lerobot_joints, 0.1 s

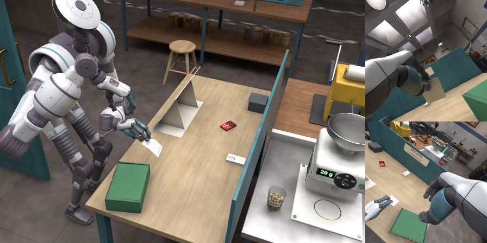R joints 80 70 -13 124 88 -97 31, 563 -355 1245, -2 9 -100, 97 25 0, 45, tips 22 25 154, 30 91 155, 6 91 155. L joints 38 5 -63 119 -72 -67 61, 580 -179 950, 87 -1 -50, -50 1 -87, 0, tips 22 -48 153, 30 -66 154, 6 -63 154. Torso joints 441. Base. Camera 1262 -1449 2135, -29 75 -60, 93 38 3
{"right_j1.pos": 79.8, "right_j2.pos": 70.4, "right_j3.pos": -13.0, "right_j4.pos": 123.9, "right_j5.pos": 87.5, "right_j6.pos": -96.6, "right_j7.pos": 30.9, "right_grip.pos": 38, "right_thumb_x.pos": 21.6, "right_thumb_y.pos": 25.2, "right_thumb_z.pos": 153.5, "right_index_x.pos": 29.8, "right_index_y.pos": 91.1, "right_index_z.pos": 154.7, "right_middle_x.pos": 6.0, "right_middle_y.pos": 90.5, "right_middle_z.pos": 154.7, "left_j1.pos": 37.8, "left_j2.pos": 4.6, "left_j3.pos": -62.6, "left_j4.pos": 118.9, "left_j5.pos": -71.9, "left_j6.pos": -67.2, "left_j7.pos": 61.2, "left_grip.pos": 0, "left_thumb_x.pos": 21.8, "left_thumb_y.pos": -47.9, "left_thumb_z.pos": 153.0, "left_index_x.pos": 29.7, "left_index_y.pos": -65.6, "left_index_z.pos": 154.5, "left_middle_x.pos": 6.0, "left_middle_y.pos": -63.0, "left_middle_z.pos": 154.4, "t1.pos": 441.3, "forward.pos": 0.0, "left.pos": 0.0, "turn_left.pos": 0.0}

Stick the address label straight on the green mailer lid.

{"right_j1.pos": 79.4, "right_j2.pos": 70.7, "right_j3.pos": -12.7, "right_j4.pos": 123.9, "right_j5.pos": 87.7, "right_j6.pos": -96.3, "right_j7.pos": 30.7, "right_grip.pos": 38, "right_thumb_x.pos": 21.1, "right_thumb_y.pos": 24.9, "right_thumb_z.pos": 153.4, "right_index_x.pos": 29.8, "right_index_y.pos": 91.1, "right_index_z.pos": 154.7, "right_middle_x.pos": 6.0, "right_middle_y.pos": 90.7, "right_middle_z.pos": 154.8, "left_j1.pos": 37.8, "left_j2.pos": 4.4, "left_j3.pos": -62.7, "left_j4.pos": 118.8, "left_j5.pos": -72.0, "left_j6.pos": -67.2, "left_j7.pos": 61.1, "left_grip.pos": 0, "left_thumb_x.pos": 21.5, "left_thumb_y.pos": -51.5, "left_thumb_z.pos": 152.0, "left_index_x.pos": 29.6, "left_index_y.pos": -63.4, "left_index_z.pos": 153.7, "left_middle_x.pos": 6.1, "left_middle_y.pos": -61.5, "left_middle_z.pos": 153.6, "t1.pos": 441.3, "forward.pos": -0.8, "left.pos": -20.8, "turn_left.pos": 0.1}
